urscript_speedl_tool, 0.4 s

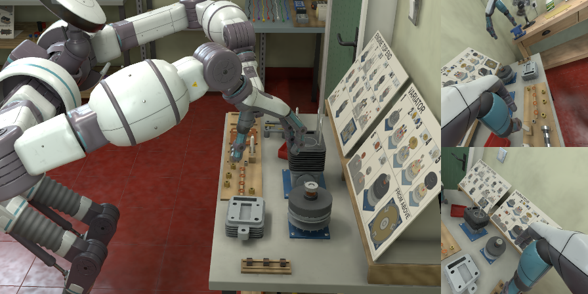R 94 611 1068, 1 100 1, 96 -1 29, 111, tips 21 -8 153, 30 124 155, 6 124 155. L 73 743 1480, 0 100 1, -37 -1 93, 8, tips 22 -38 153, 23 -78 155, 8 -54 93. Base. Camera 896, -1 49 87, 100 1 0

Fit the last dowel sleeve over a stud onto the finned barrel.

speedl(in_tool([-0.003, -0.007, -0.002, 0.00, 0.00, 0.00]), a=5) # right
rq_move(17) # right
set_thumb([0.000, 0.000, 0.000]) # right
set_index([0.000, 0.000, 0.000]) # right
set_middle([0.000, 0.000, 0.000]) # right
speedl(in_tool([0.022, -0.034, 0.155, 0.00, 0.00, 0.18]), a=5) # left
rq_move(237) # left
set_thumb([0.000, 0.000, 0.000]) # left
set_index([0.000, 0.000, 0.000]) # left
set_middle([0.000, 0.000, 0.000]) # left
set_base([0.000, 0.000, 0.000])
